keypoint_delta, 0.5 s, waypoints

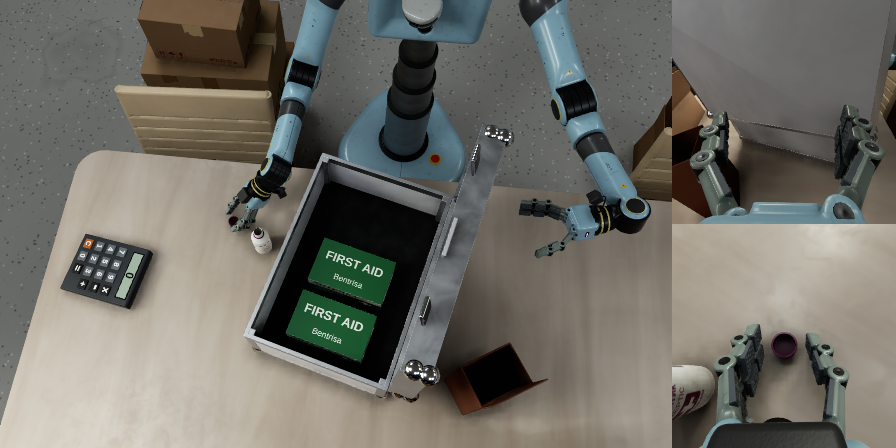R -330 1615 638, -61 72 -33, -47 1 88, 48. L 402 1283 476, -99 9 -12, -10 27 96, 104. Camera 1637, -2 93 36, 100 2 0

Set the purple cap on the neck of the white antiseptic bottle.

R500500500488501522511501478 L500500500
